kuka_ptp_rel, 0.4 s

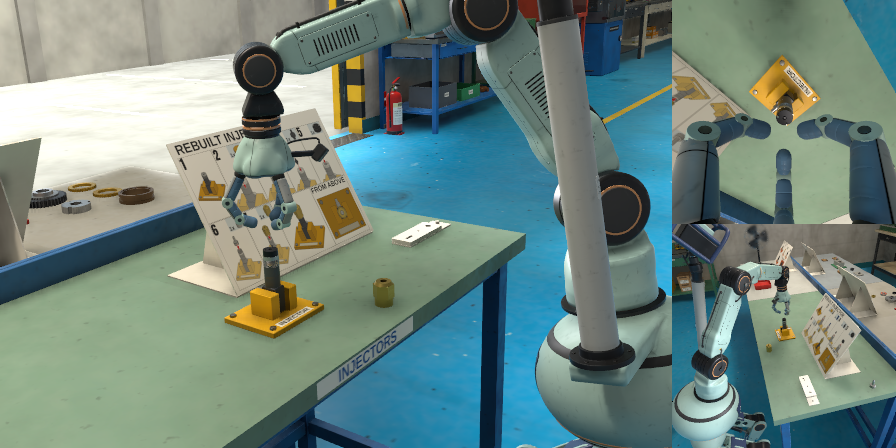R joints -44 19 81 -9 72 -59, 380 349 1010, 1 0 -100, -27 96 -1, 32, tips 0 -24 132, 21 12 132, -21 12 133. Torso joints 169. Base. Camera -399 1185 1382, 58 -75 -31, -80 -60 -4

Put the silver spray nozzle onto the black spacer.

PTP_REL {A1 0.21, A2 0.24, A3 -0.79, A4 0.61, A5 1.02, A6 -0.47}
GRIP(32.6)
SET_torso({t1 36.1})
